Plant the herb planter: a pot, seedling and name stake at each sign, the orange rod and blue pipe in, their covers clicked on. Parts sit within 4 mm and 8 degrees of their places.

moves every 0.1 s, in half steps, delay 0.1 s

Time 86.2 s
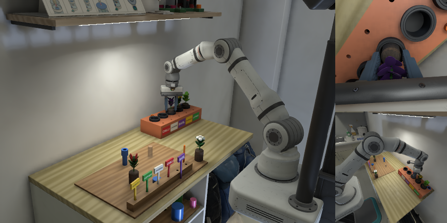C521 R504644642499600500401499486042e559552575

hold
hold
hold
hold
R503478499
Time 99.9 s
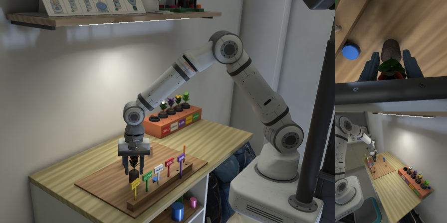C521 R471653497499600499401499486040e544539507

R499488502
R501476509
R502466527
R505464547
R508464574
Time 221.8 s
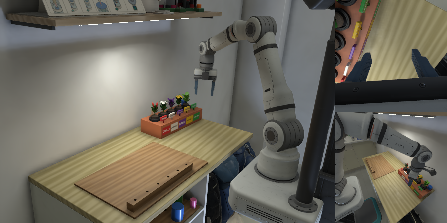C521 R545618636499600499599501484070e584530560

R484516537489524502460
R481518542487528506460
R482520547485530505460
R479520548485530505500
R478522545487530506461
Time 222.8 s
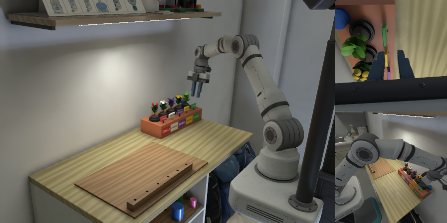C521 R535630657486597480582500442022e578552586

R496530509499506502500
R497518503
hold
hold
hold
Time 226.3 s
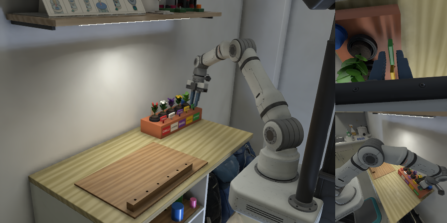C521 R534639658485597483578501437018e577553587

R464456454501502498500
R454460441501502498500
R448468430503502497500
R447476428503502497500
R454490437
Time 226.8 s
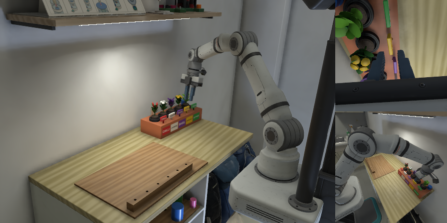C521 R523629643487598486577501436022e574542573

R463504451501502498500
R473518466
R480526475
R491532486500500500500
R496530494
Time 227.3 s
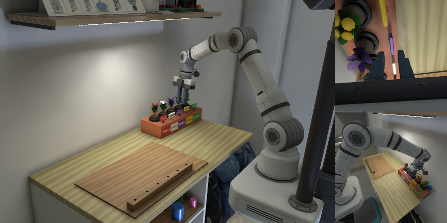C521 R515632633488598487576501435022e571541569

R499518497
R498506499
hold
hold
R499516502
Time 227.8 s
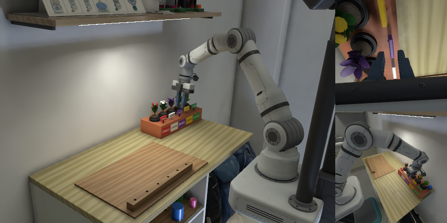C521 R515635632488598487576501435022e570541570

R499532502
R499540502
R500532500
R501518498
hold
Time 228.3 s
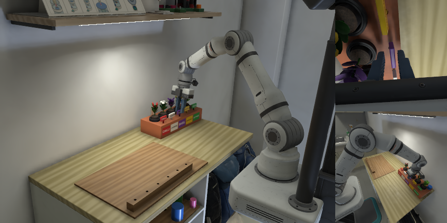C521 R515643632488598487576501435022e568544572

hold
R500498500500500500484
hold
R500500500
hold
hold
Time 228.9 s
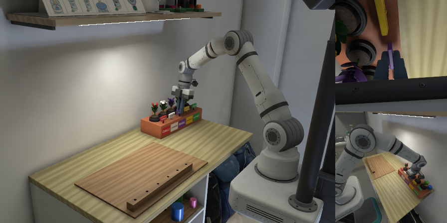C521 R515643632488598487576501435008e568544572

hold
R499500502500496500500
R499500502501492498500
hold
hold
hold
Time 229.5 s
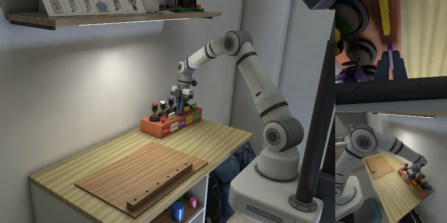C521 R514643633489599487578500438007e568544572

R500500500500500500511
hold
hold
hold
hold
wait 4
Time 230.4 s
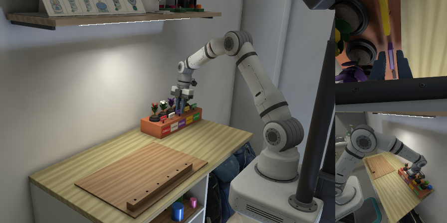C521 R514643633489599487578500438018e568544572

hold
hold
R499480497
R496462494
R489454485
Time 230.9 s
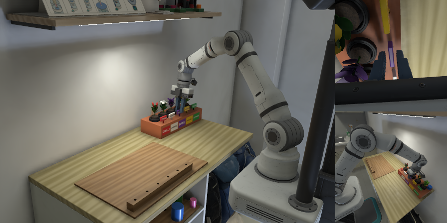C521 R514639632489599487578500438018e569543571

R482458476500502500504
R473468464
R466476455499502502500
R466490455
R472502461
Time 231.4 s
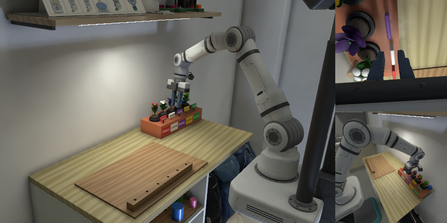C521 R507632623488598487577501437022e568539564

R480516475500502500500
R489522485
R496516494
hold
hold
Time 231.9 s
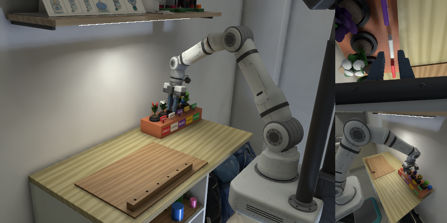C521 R504635619488598487577501436022e566539563

R500516500
R499532502
R499538502500498500500
R500532500
R503518499
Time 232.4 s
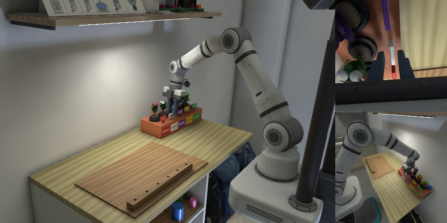C521 R504642619488598487577501437022e564541565

hold
hold
R500500500500500500484
R500500500
hold
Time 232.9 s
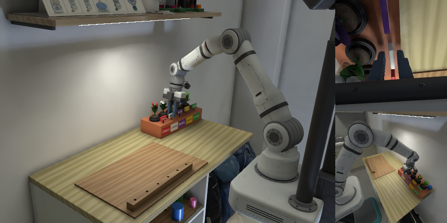C521 R504643619488598487577501437011e564541566

hold
hold
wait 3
R499500502496500505500
R500498504493498508500
R501498503493498506500
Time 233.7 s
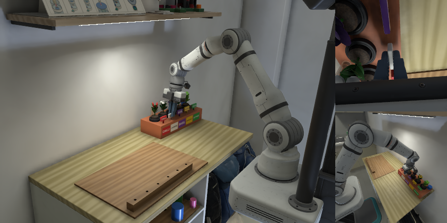C521 R504643619487598486577501437007e564541566

hold
R500500500
hold
R500500500500500500511
hold
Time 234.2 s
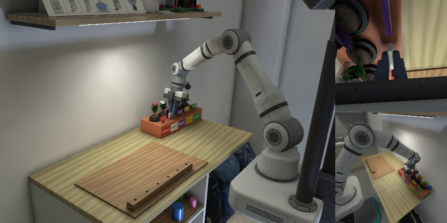C521 R504643620485597483578501437007e565542567

hold
hold
hold
hold
hold
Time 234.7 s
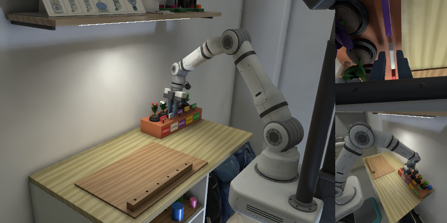C521 R504643620485597483578501437018e565542567

hold
hold
R502482501
R505462504
R509448510
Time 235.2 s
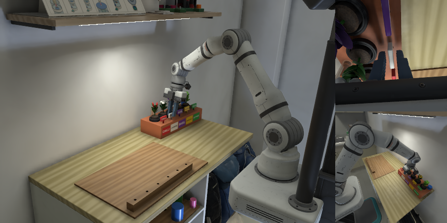C521 R504642620485597483578501437018e565542567

R514448518501500498500
R521460530
R529472537503500499504
R540482552503500499500
R552486565503498497500
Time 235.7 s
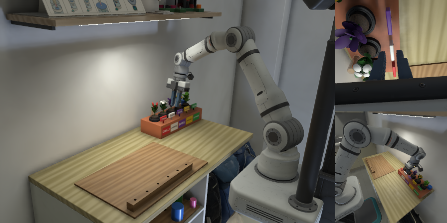C521 R510630627486598484578501437018e570540568

R557496574503498497500
R556504571503500497500
R545512556
R530520539503500499500
R517528522
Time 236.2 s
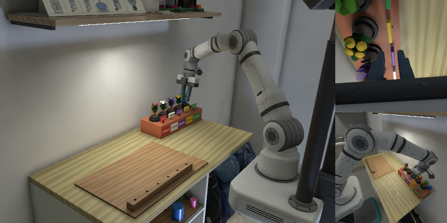C521 R523630643488598486578501438022e573544576

R508528512
R505518504
R502506501
hold
hold
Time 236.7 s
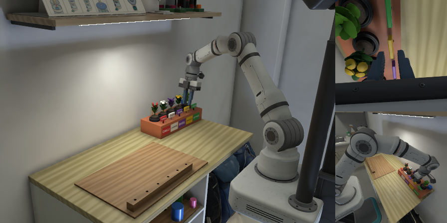C521 R524635646488598487578501438022e573546578

R500516500501498498500
R501532498
R501538498
R501532498
R502518501
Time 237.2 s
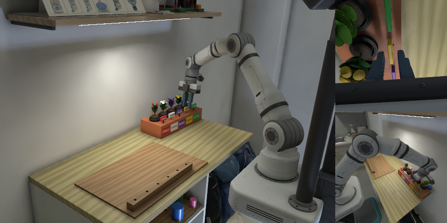C521 R524640646489599487579501439022e572547579

hold
hold
R501498498500500500484
hold
hold
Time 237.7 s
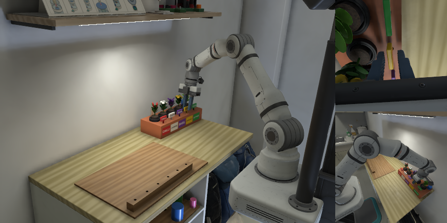C521 R525643646489599487579501439014e572548579

hold
hold
R500500500
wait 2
R501500498501500498500
R501500498503500497500
R501500498503500497500
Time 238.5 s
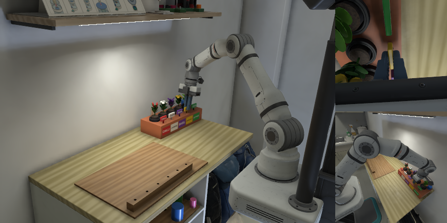C521 R525643645490599488579500439007e572548579

hold
hold
R500500500500500500511
hold
hold
hold
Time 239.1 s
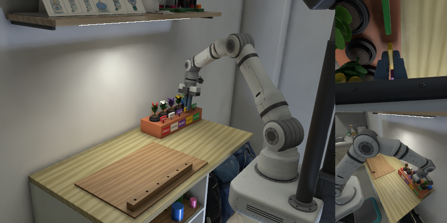C521 R525643645491599488579500439016e572547579

hold
hold
hold
hold
hold
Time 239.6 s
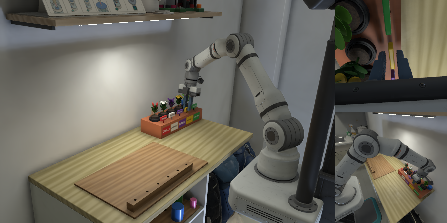C521 R525643645491599488579500439018e572547579

R501482498
R501462496
R506446490
R514440482
R521440467
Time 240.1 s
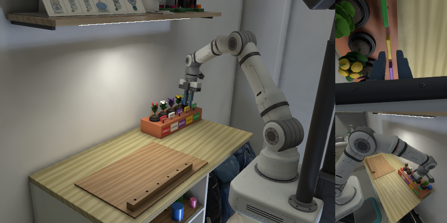C521 R526633643491599489579500439018e574543575

R529442453500500500540
R537448437500500500540
R546454426500500500540
R552460417500500500540
R553466413498500499537
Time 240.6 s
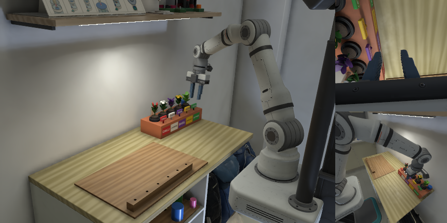C521 R536620627490599489579501438042e584529558

R554474411
R552480415
R548486422
R540494436
R527506457
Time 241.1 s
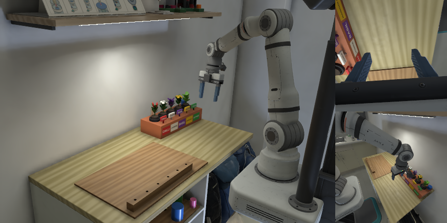C521 R549616606490599489579501438070e594520539

R516514476
R506510490
R501504498
hold
hold
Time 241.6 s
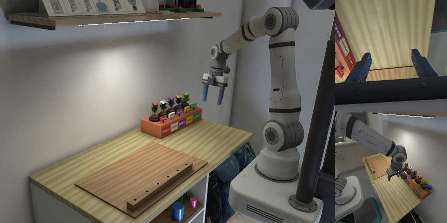C521 R551618603491599488579500438070e596520536

hold
hold
hold
hold
hold
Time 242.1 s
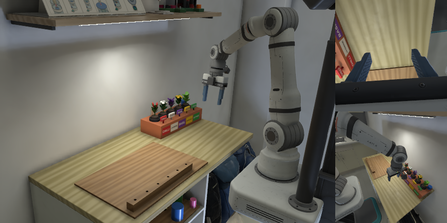C521 R551618603491599488579500438070e595520537

hold
hold
hold
hold
hold
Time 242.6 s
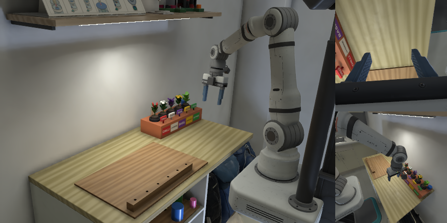C521 R551618603491599488579500438070e595520537

done
